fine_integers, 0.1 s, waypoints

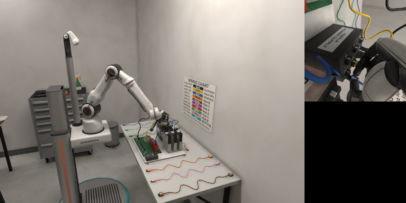R 675 -137 160, 83 -2 -56, -4 99 -10, 1, tips 23 50 156, 26 81 157, 9 64 89, -14 62 79, -31 60 71. Base. Camera 36 -1452 814, 33 90 -29, 94 -34 -1
67500,-13683,16001,-997,21583,-859,113,2332,4979,15563,2598,8056,15733,930,6388,8909,-1426,6173,7870,-3145,5988,7148,0,0,0

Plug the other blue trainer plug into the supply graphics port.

67649,-13201,16249,-764,20843,-626,96,2492,5900,15147,2760,7135,15245,932,6391,8894,-1467,6141,7884,-3131,5976,7135,-1,7,0
